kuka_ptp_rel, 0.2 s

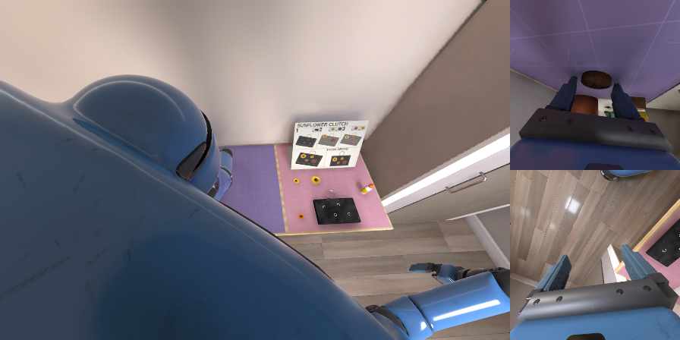R joints 26 18 94 0 -112 -26, 488 -416 236, 0 0 -100, 0 100 0, 94. L joints 51 21 37 -51 -52 97, 275 673 22, -31 59 -74, -88 -47 -1, 64. Torso joints 845. Base. Head 45 60. Camera 77 47 954, 35 35 -87, 71 -71 0

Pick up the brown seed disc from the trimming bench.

L: PTP_REL {A1 0.00, A2 0.05, A3 -0.11, A4 -0.02, A5 0.06, A6 0.08}
L: GRIP(23.6)
